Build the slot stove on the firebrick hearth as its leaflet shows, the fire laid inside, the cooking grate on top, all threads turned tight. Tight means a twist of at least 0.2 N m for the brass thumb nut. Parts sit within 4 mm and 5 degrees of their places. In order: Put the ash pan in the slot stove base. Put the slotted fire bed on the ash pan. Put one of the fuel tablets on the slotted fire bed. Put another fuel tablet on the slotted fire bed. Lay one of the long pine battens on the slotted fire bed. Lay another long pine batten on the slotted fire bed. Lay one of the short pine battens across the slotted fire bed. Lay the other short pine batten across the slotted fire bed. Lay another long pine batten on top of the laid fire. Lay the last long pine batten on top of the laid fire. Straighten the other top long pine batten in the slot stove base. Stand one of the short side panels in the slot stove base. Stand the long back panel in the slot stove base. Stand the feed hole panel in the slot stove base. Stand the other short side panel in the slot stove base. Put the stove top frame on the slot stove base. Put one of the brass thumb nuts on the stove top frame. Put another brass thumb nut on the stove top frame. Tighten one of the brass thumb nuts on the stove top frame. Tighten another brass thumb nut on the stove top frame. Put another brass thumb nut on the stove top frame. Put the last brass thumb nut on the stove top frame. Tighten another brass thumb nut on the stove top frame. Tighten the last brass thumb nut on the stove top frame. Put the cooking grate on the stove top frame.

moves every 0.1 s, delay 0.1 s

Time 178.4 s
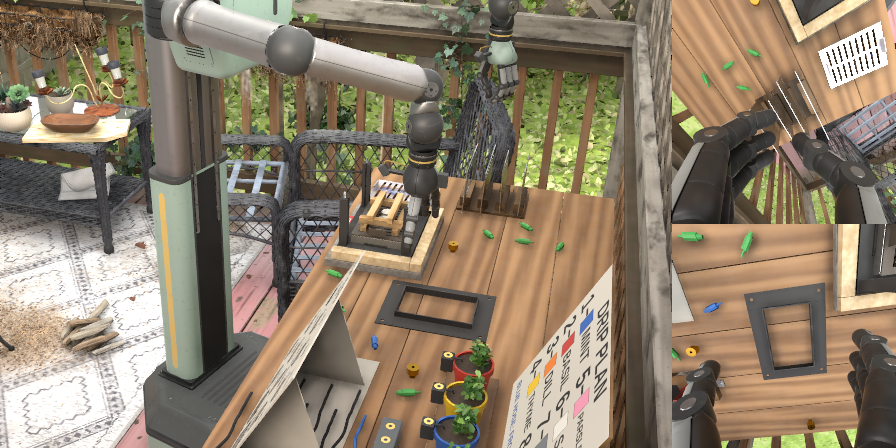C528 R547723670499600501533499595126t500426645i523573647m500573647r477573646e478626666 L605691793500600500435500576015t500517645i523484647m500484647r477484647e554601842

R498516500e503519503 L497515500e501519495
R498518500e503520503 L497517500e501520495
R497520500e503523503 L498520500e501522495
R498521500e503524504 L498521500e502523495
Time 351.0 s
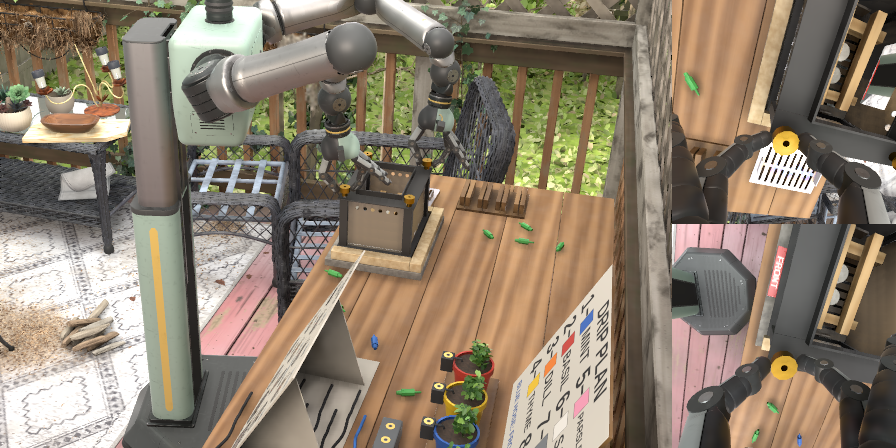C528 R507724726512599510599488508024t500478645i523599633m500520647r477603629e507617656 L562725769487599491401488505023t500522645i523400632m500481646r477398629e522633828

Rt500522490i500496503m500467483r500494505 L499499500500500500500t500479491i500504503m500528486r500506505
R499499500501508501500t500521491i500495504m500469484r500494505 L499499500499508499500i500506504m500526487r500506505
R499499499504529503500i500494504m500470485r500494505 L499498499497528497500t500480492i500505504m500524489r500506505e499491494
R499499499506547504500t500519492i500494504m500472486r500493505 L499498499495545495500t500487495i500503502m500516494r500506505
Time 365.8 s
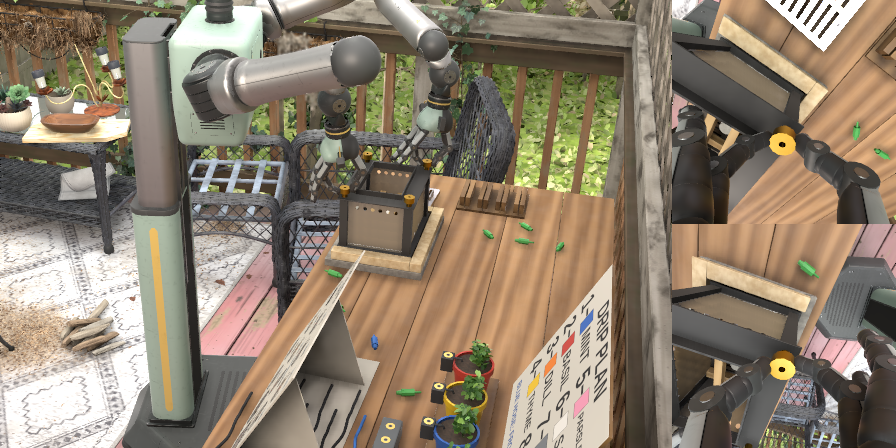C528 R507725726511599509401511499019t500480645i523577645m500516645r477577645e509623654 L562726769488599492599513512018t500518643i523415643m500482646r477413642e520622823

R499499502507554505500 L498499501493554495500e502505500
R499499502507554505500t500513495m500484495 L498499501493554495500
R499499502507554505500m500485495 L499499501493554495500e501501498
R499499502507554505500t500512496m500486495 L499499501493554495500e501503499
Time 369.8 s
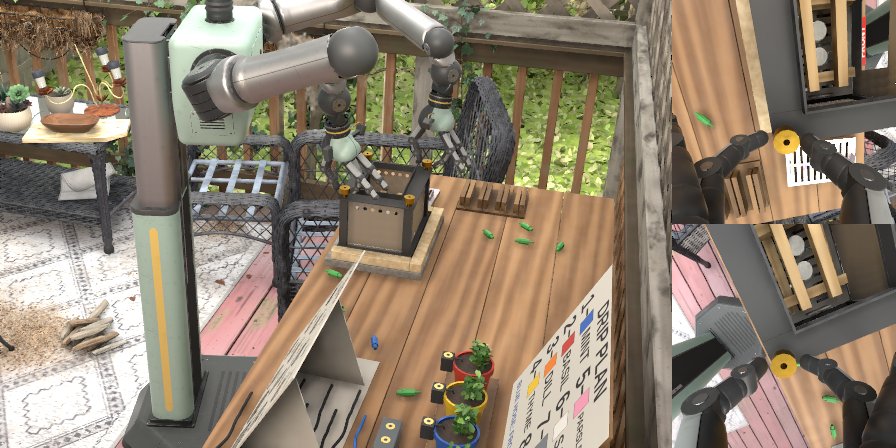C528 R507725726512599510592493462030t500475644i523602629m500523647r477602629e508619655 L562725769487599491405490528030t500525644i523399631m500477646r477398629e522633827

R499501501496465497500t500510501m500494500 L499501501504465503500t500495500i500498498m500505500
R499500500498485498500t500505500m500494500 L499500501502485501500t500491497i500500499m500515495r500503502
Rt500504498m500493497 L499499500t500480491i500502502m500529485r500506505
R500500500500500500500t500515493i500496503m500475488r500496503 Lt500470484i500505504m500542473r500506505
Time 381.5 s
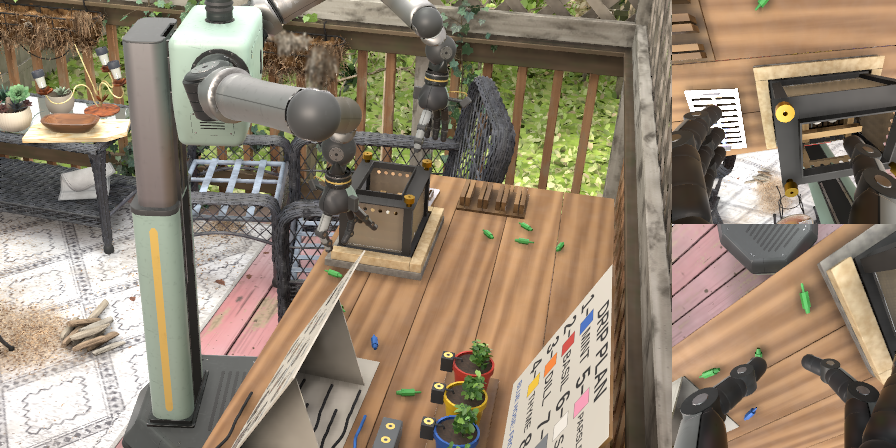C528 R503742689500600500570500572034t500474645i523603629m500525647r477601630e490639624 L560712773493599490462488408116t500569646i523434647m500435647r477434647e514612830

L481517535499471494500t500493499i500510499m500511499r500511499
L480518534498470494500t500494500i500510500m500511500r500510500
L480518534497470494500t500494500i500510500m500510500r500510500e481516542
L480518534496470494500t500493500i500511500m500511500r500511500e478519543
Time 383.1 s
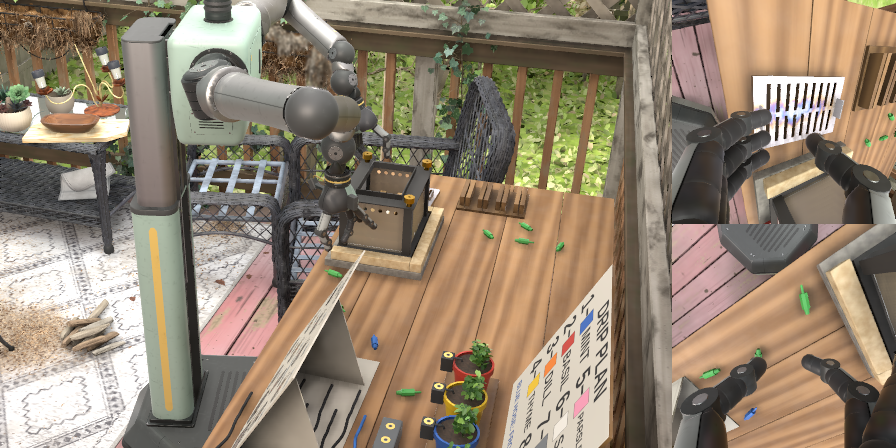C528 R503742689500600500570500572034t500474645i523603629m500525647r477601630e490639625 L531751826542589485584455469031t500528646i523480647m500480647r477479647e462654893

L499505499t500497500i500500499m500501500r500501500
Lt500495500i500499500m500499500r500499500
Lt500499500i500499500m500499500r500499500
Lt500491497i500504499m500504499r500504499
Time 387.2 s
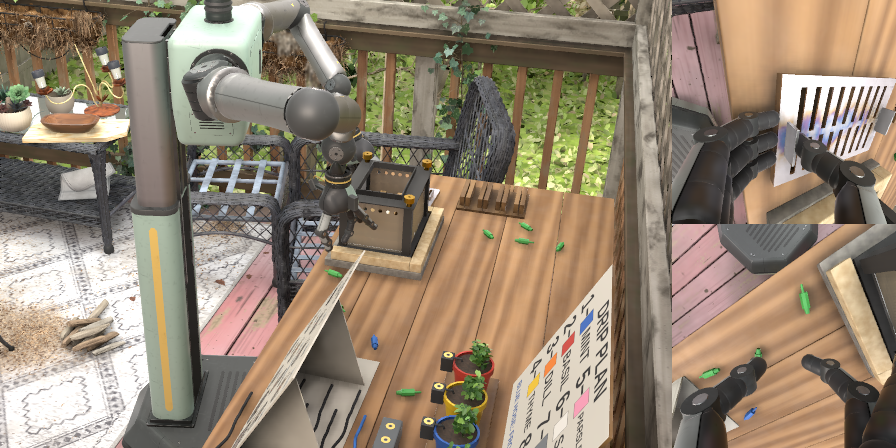C528 R503742689500600500570500572034t500474645i523603629m500525647r477601630e490639625 L530770823542589484584455470010t500515643i523487645m500487645r477486645e469661890

hold
L498499500t500482492i500507498m500508498r500508498
L498491500
L498483500t500481491i500508497m500509497r500509497
L500480499t500480490i500510496m500511496r500511496
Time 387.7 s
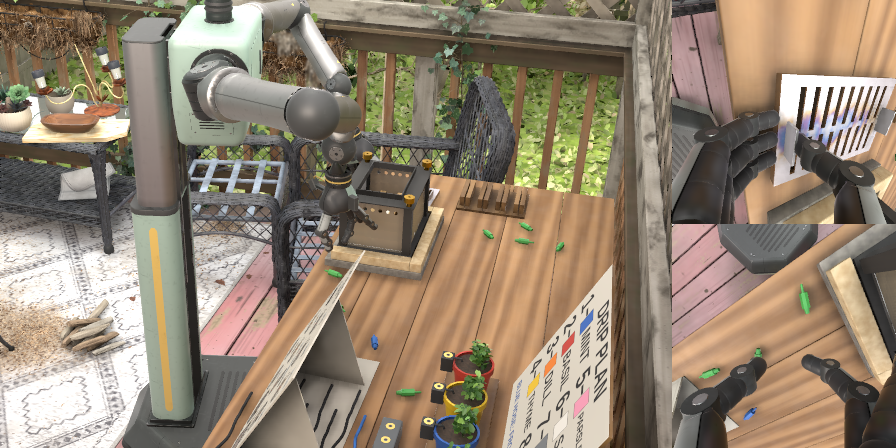C528 R503742689500600500570500572034t500474645i523603629m500525647r477601630e490639625 L529769823542590485584456470010t500514643i523486645m500486646r477486646e469661890

L500483499
L500488499t500478489i500511496m500512496
hold
Lt500477488m500513495r500512495
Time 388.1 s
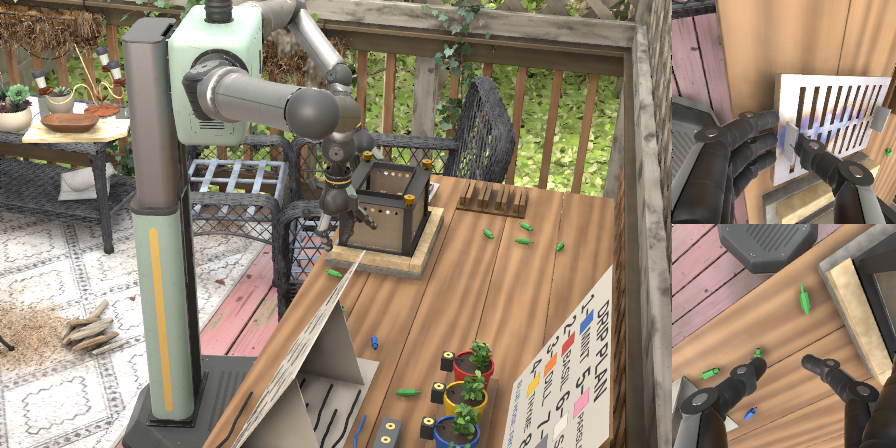C528 R503742689500600500570500572034t500474645i523603629m500525647r477601630e490639625 L529763823542590485584456470010t500514644i523486645m500486646r477486646e466659891

hold
L499495500t500476487i500512496r500513495
L498482500t500475486i500513495m500514494
L499467499
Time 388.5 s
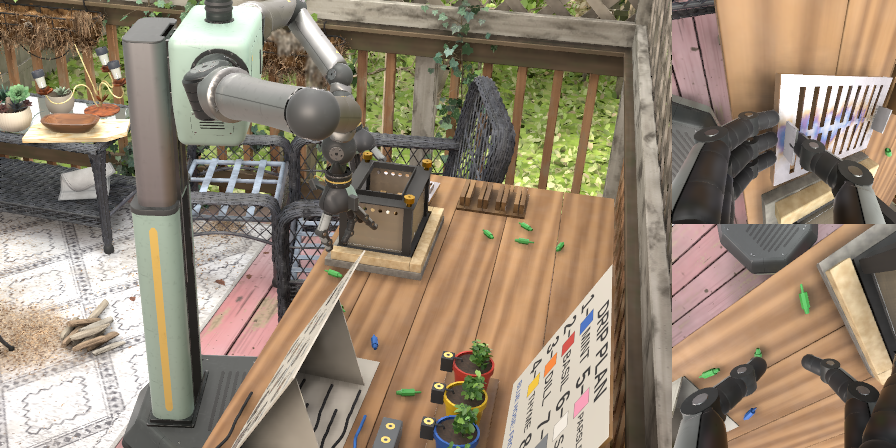C528 R503742689500600500570500572034t500474645i523603629m500525647r477601630e490639625 L530762823541590485584456470010t500514644i523486645m500486646r477486646e466659892

L499453499t500474485i500514494m500515494r500514494
L498446499
L499443500
L499443500
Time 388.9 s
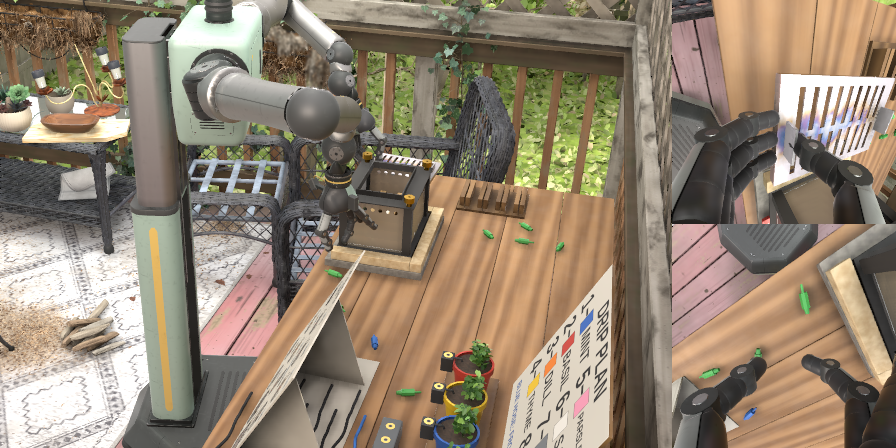C528 R503742689500600500570500572034t500474645i523603629m500525647r477601630e490639625 L529742823542589484584455470010t500514644i523487645m500486646r477486645e459654894

L499443499
L499443498
L500446493501504500500e508483497
L501451488502509501500e516479494
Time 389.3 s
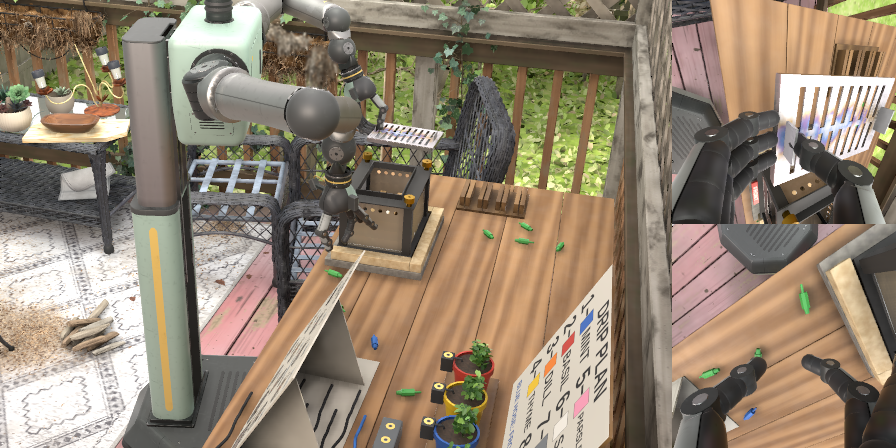C528 R503742689500600500570500572034t500474645i523603629m500525647r477601630e490639625 L530721823542589484584455470009t500514644i523487645m500486646r477486645e458650894

L503464482502513501500
L504477478502516502500
L504488478502517502500
L504494478502518502500
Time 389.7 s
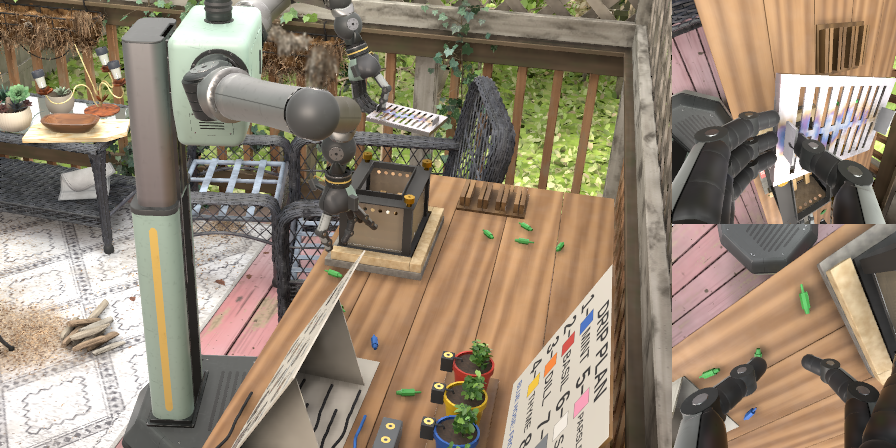C528 R503742689500600500570500572034t500474645i523603629m500525647r477601630e490639625 L531706815534592480577460451009t500513644i523487645m500486646r477487645e469641890

L504498478501518501500
L504500478501518501500
L503501478500517501500
L504502478499517501500
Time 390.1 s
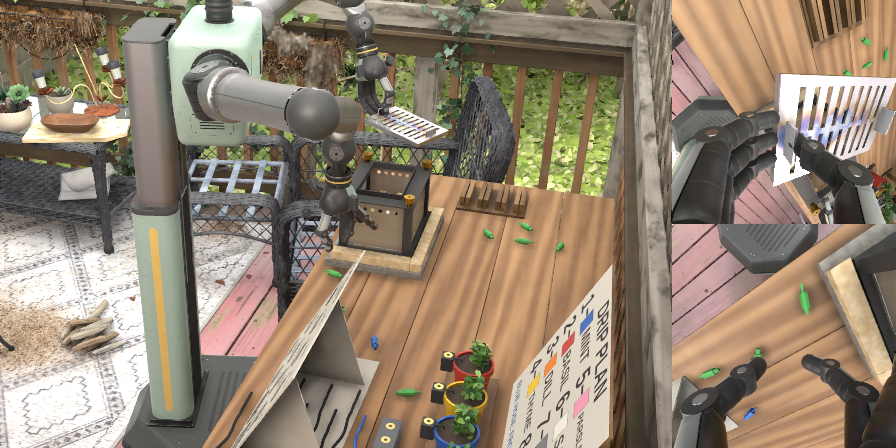C528 R503742689500600500570500572034t500474645i523603629m500525647r477601630e490639625 L533706806524594475563465431009t500514644i523487645m500486646r477487645e479638885

L504502478499517500500
L504502478499518500500
L503502478498518500500
L503502479498517500500
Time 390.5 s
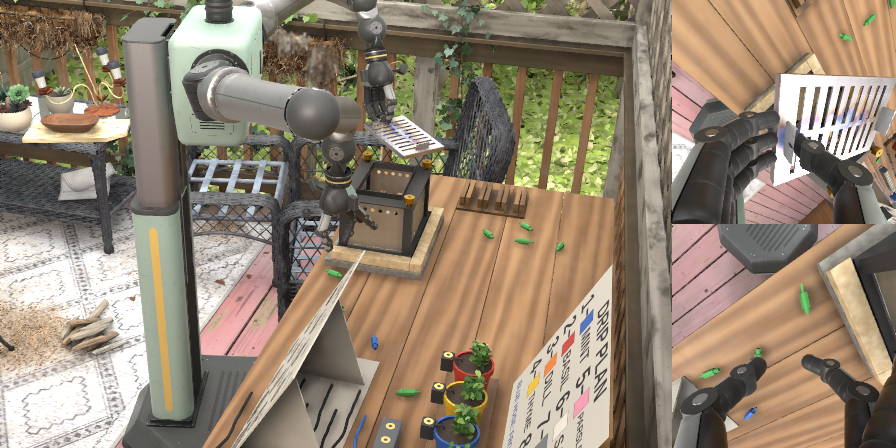C528 R503742689500600500570500572034t500474645i523603629m500525647r477601630e490639625 L535708797516594470546466418009t500513644i523487645m500486646r477486645e485637881

L503502479497517500500e517496485
L504502479496517500500
L504502479496517499500
L503503479496517499500
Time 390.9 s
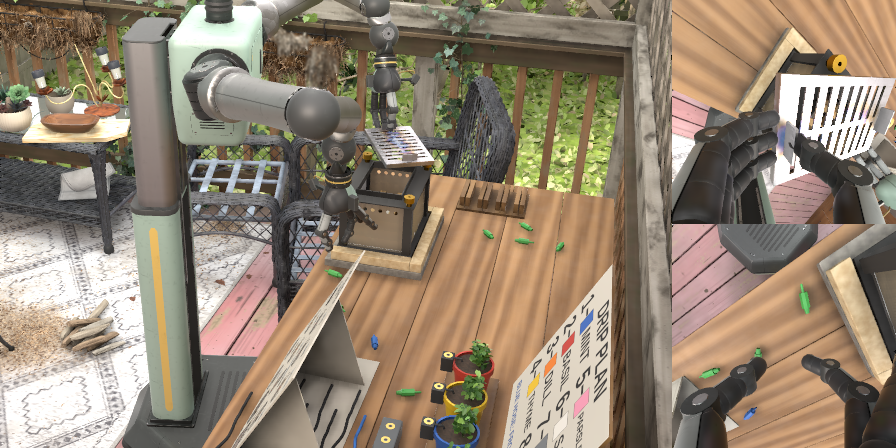C528 R503742689500600500570500572034t500474645i523603629m500525647r477601630e490639625 L537709788506593465524464410009t500513644i523487645m500487646r477487645e493635875

L503502479495517499500
L504502479495517499500
L504502478495517499500
L503504479494517499500t500474485i500514494m500516493r500514494
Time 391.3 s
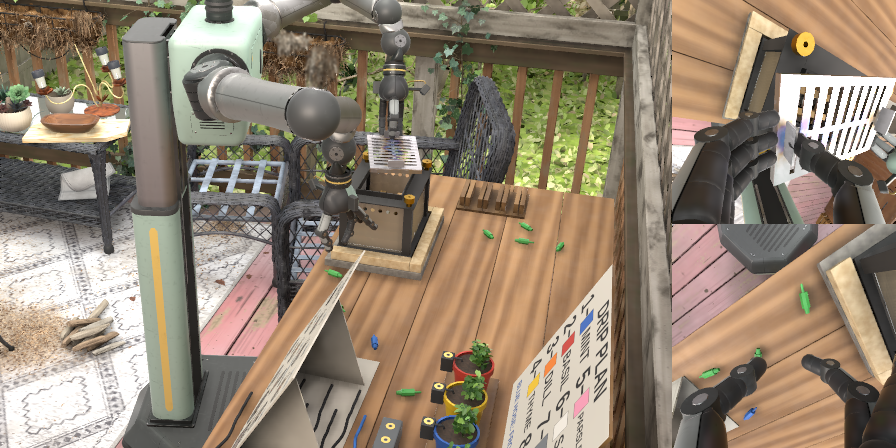C528 R503742689500600500570500572034t500474645i523603629m500525647r477601630e490639625 L539711778497592460500460408009t500513644i523487645m500486646r477487645e500636869

L503507481494515499500
L503511485495513499500
L501514491496508499500
L500514496
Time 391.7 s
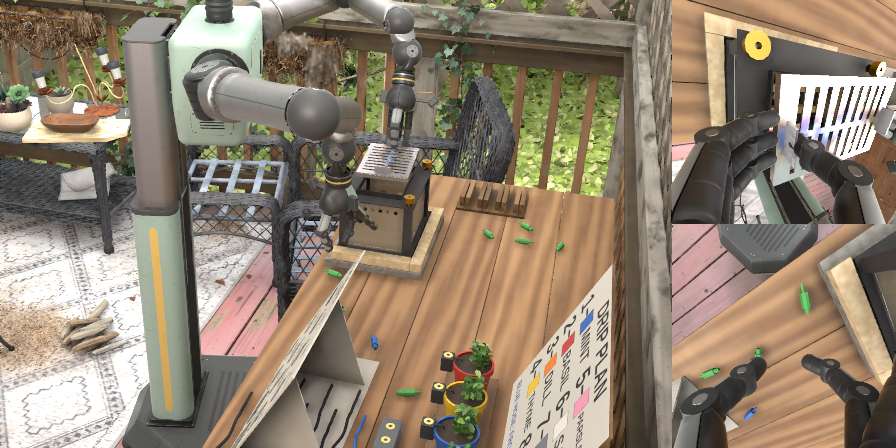C528 R503742689500600500570500572034t500474645i523603629m500525647r477601630e490639625 L541716769487589456477454414009t500513644i523487645m500487646r477487645e507639862

L499508500
hold
hold
hold
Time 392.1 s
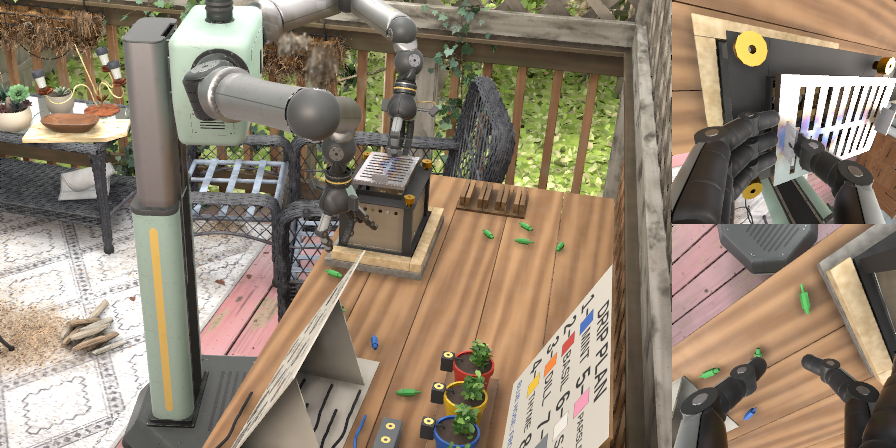C528 R503742689500600500570500572034t500474645i523603629m500525647r477601630e490639624 L541720769487589455476454415009t500513644i523487645m500487646r477487645e508640861

L499498500499500501500
L498499500500500501500
L498499500503500500500
L499501501504500499500
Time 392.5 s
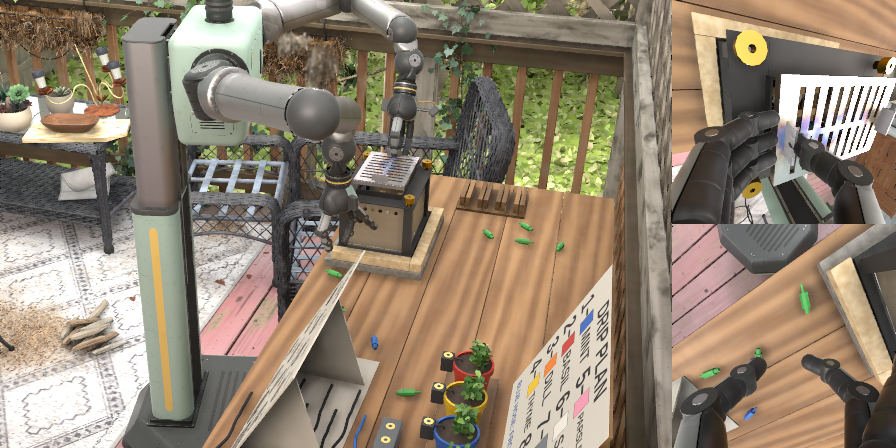C528 R503742689500600500570500572034t500474645i523603629m500525647r477601630e490639624 L541720769487589456476454414009t500513644i523487645m500487646r477487645e508640861

L499503501503500499500
L499506502
L499508503
L499509503497500501500
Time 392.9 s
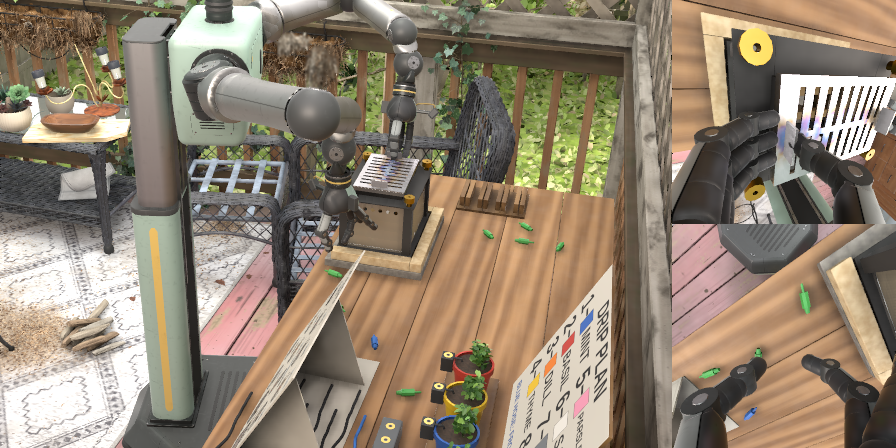C528 R503742689500600500570500572034t500474645i523603629m500525647r477601630e490639625 L541723769488591461476460412009t500513644i523487645m500487646r477487645e510640859

L499508502495500501500
L499505501496500501500
L499501501
hold
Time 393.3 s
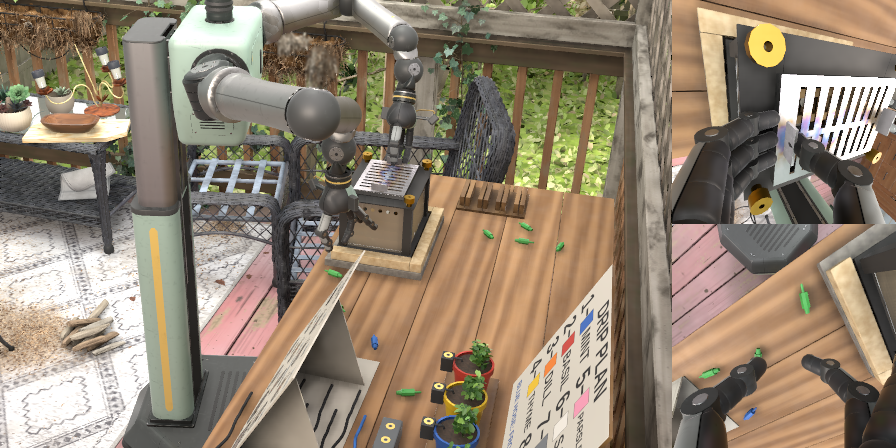C528 R503742689500600500570500572034t500474645i523603629m500525647r477601630e490639624 L541726770487590458476456413009t500513644i523487645m500487645r477487645e509642860

hold
L499501500500500500500t500486494i500507498m500508497r500507498
Lt500501500i500501500m500501500r500501500
Li500499500m500499500r500499500
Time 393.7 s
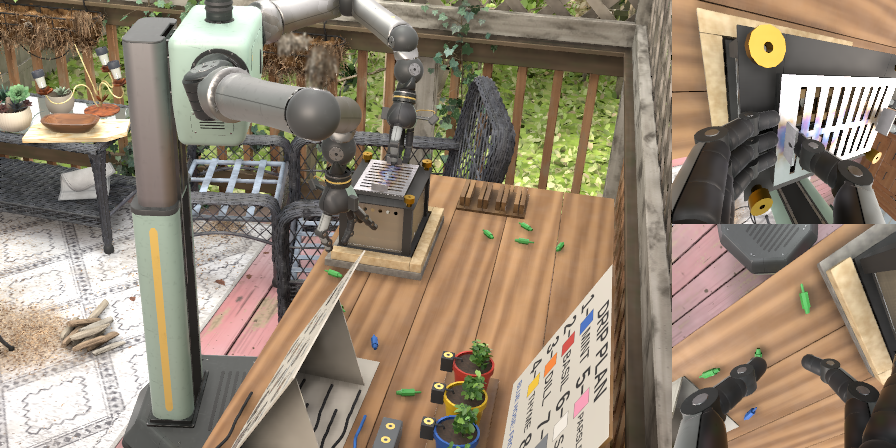C528 R503742689500600500570500572034t500474645i523603629m500525647r477601630e490639625 L541726770487590459476457413009t500514644i523487645m500487645r477486645e509642860

Lm500499500
Lt500500499i500499500m500499500r500499500
Li500498500m500498500r500498500
L498500500t500502499i500496500m500496500r500496500
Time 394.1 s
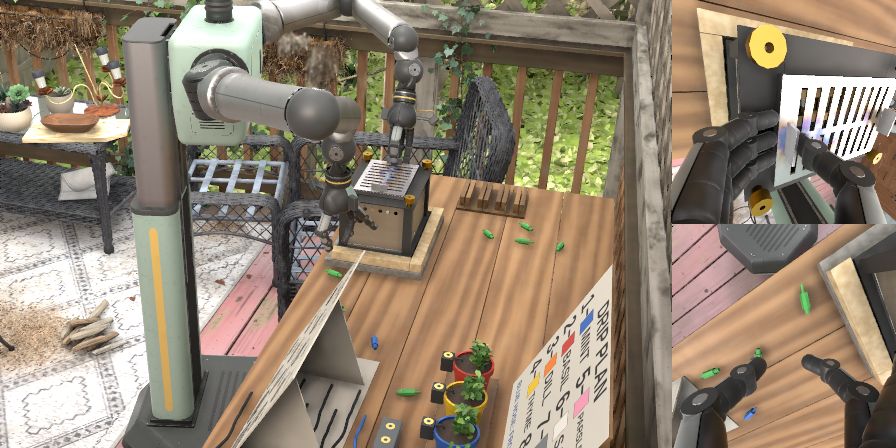C528 R503742689500600500570500572034t500474645i523603629m500525647r477601630e490639625 L541726770487590458476456413014t500516644i523485645m500485646r477485645e509643860

L498497500t500502500i500496500r500496500
L498483501t500502500i500498500m500498500r500498500e498489500
L495468503t500503500
L483462511t500503501i500499501m500499501r500499501
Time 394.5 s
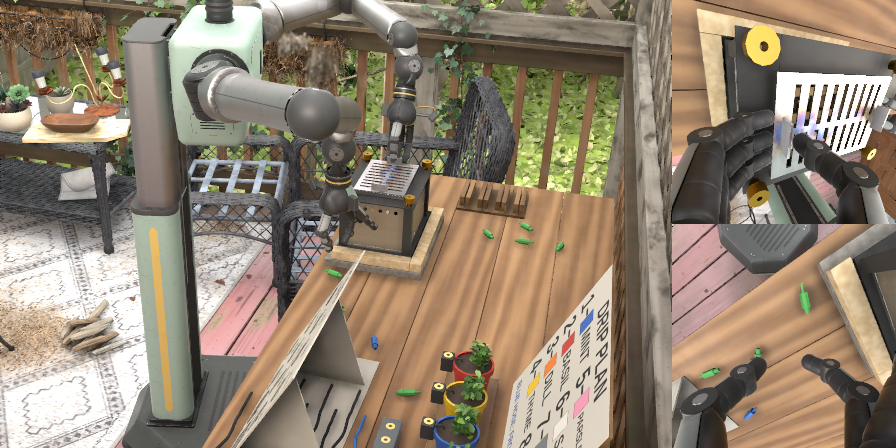C528 R503742689500600500570500572034t500474645i523603629m500525647r477601630e490639624 L540720770487590458476456413019t500518644i523482645m500482646r477482645e508639861

L470463519t500505501i500497501m500497501r500497501
L462468525t500507501i500493501m500493501r500494501
L459473527t500510500i500491500m500491500r500491500
L461477525t500512500i500489500m500489500r500489500
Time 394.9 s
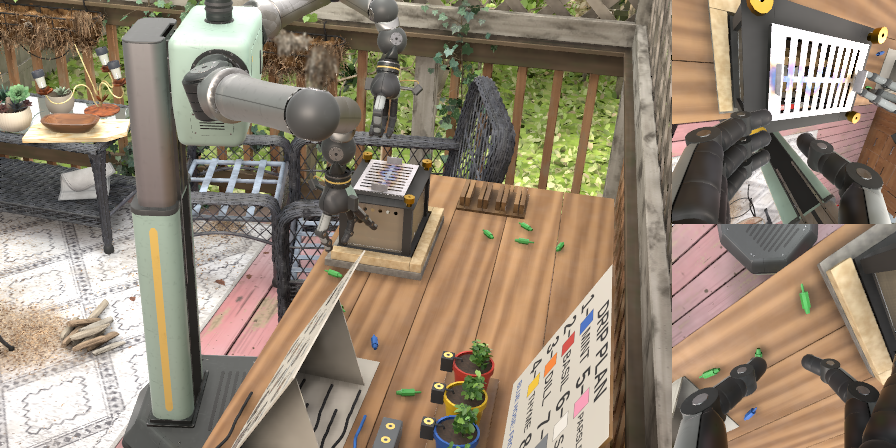C528 R503742689500600500570500572034t500474645i523603629m500525647r477601630e490639624 L528707778488590458476456413028t500523645i523478646m500478647r477478646e499635870

L466480522t500513500i500488500m500488500r500488500
L474485517t500512500i500489500m500489500r500489500
L482489511
L490494505
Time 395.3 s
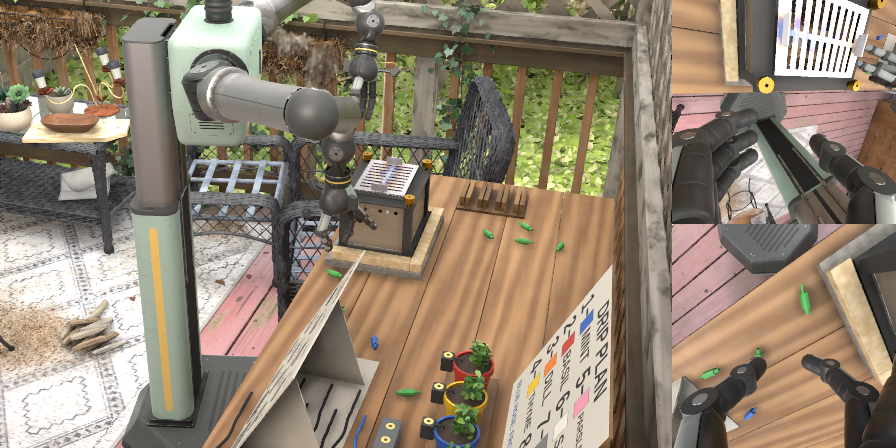C528 R503742689500600500570500572034t500474645i523603629m500525647r477601630e490639624 L515699787488590458476456413054t500536645i523465646m500465647r477465646e486635880

hold
hold
hold
R499487492t500498500m500502500
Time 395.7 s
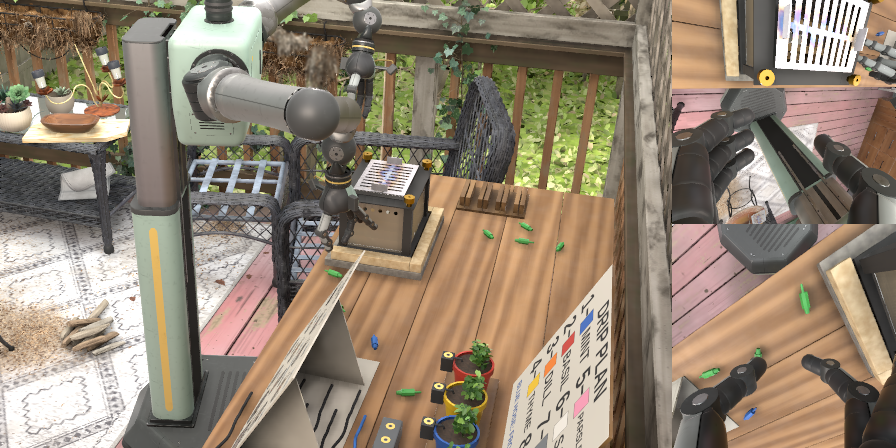C528 R503742689500600500570500572034t500474645i523603629m500525647r477601630e490639624 L514699787487590458476456413059t500539644i523463646m500463647r477463646e484635882

R498474483t500494500m500505500
R497465475t500491500m500508500
R497462472t500489500m500511500
R498463473t500491500e465487485
